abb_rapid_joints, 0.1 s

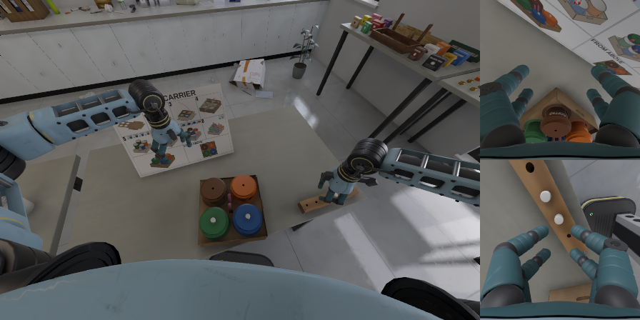R joints 92 70 -116 121 -103 69 58, 379 -275 86, 0 0 -100, -100 8 0, 27, tips 19 -22 131, 19 22 131, -19 22 131, -19 -22 131. L joints 81 62 -89 105 -96 84 10, 464 278 152, 0 0 -100, 83 -55 0, 79, tips 19 48 131, 19 -47 131, -19 -48 131, -19 48 131. Torso joints 738. Base. Head 6 56. Camera 124 7 632, 55 6 -83, 10 -100 0
T_ROB_R: MoveAbsJ [91.5,69.9,-116.0,121.3,-102.8,69.0,58.4], vmax, fine, tool0;
T_ROB_R: g_MoveTo 27.3;
T_ROB_R: Set_thumb [18.6,-22.0,130.9];
T_ROB_R: Set_index [18.6,21.5,131.0];
T_ROB_R: Set_middle [-18.6,21.9,130.9];
T_ROB_R: Set_ring [-18.6,-21.6,131.1];
T_ROB_L: MoveAbsJ [80.8,62.1,-89.2,105.0,-96.2,83.9,9.6], vmax, fine, tool0;
T_ROB_L: g_MoveTo 78.9;
T_ROB_L: Set_thumb [18.7,47.7,130.9];
T_ROB_L: Set_index [18.6,-47.4,131.1];
T_ROB_L: Set_middle [-18.6,-47.6,131.1];
T_ROB_L: Set_ring [-18.6,48.0,131.2];
Set_torso [737.8];
Set_base [0.0,0.0,0.0];
Set_head [5.7,56.2];

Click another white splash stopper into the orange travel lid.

T_ROB_R: MoveAbsJ [88.6,67.9,-117.1,118.7,-105.0,65.7,58.9], vmax, fine, tool0;
T_ROB_R: g_MoveTo 19.6;
T_ROB_R: Set_thumb [18.6,-16.0,130.9];
T_ROB_R: Set_index [18.6,15.5,131.0];
T_ROB_R: Set_middle [-18.6,15.9,130.9];
T_ROB_R: Set_ring [-18.6,-16.6,131.1];
T_ROB_L: MoveAbsJ [80.8,62.1,-89.2,105.0,-96.1,83.9,9.6], vmax, fine, tool0;
T_ROB_L: g_MoveTo 78.8;
T_ROB_L: Set_thumb [18.7,47.5,130.9];
T_ROB_L: Set_index [18.6,-48.3,131.0];
T_ROB_L: Set_middle [-18.6,-48.6,131.0];
T_ROB_L: Set_ring [-18.6,47.7,131.3];
Set_base [-0.3,0.1,0.0];
